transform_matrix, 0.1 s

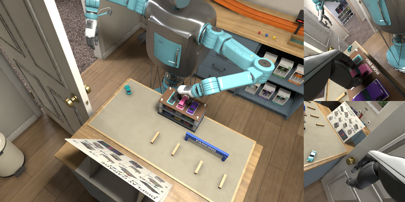R 472 -250 1111, 0 0 -100, 90 43 0, 10, tips 15 29 124, 15 65 125, 7 43 74. L 408 295 1004, 0 0 -100, -10 100 0, 22, tips 16 -27 124, 21 -64 125, 4 -64 125. Base. Camera 1044 565 1910, -48 -35 -81, -62 79 2
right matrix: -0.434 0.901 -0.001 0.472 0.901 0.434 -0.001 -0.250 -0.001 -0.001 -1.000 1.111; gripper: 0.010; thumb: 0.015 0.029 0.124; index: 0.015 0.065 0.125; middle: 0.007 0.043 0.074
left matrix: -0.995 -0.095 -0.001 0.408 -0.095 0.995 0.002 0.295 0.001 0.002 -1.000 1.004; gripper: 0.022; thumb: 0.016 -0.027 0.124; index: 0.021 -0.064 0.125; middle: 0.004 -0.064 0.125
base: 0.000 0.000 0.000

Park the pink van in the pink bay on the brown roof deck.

right matrix: -0.434 0.901 -0.001 0.473 0.901 0.434 -0.001 -0.250 -0.001 -0.001 -1.000 1.111; index: 0.016 0.064 0.125; middle: 0.006 0.043 0.074
left matrix: -0.995 -0.095 -0.002 0.408 -0.095 0.995 0.003 0.295 0.001 0.003 -1.000 1.004; gripper: 0.007; thumb: 0.016 -0.031 0.123; index: 0.021 -0.061 0.124; middle: 0.004 -0.062 0.124
